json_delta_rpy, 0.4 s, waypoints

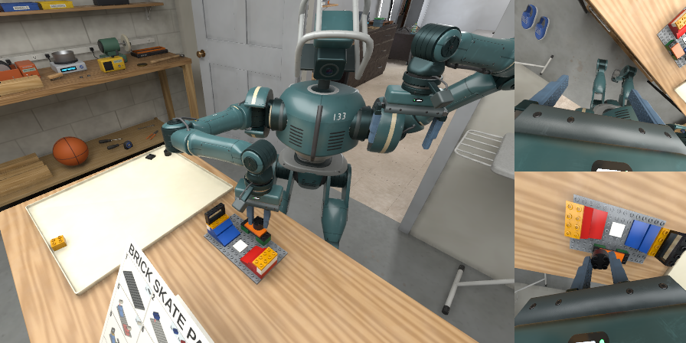R 439 -115 108, -1 -1 -100, -4 -100 1, 31. L 296 192 321, 0 0 -100, 0 -100 0, 110. Base. Camera 891 1 626, -77 -20 -60, -25 97 0

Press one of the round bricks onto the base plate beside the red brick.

{"right": {"position": {"x": 12.3, "y": 63.3, "z": -52.5}, "rotation": {"roll": 0.3, "pitch": 0.0, "yaw": -11.0}, "grip": 0.00}, "left": {"position": {"x": 0.0, "y": 0.0, "z": 0.2}}, "base": {"forward": 0.2, "left": 0.1, "turn_left": 0.0}}
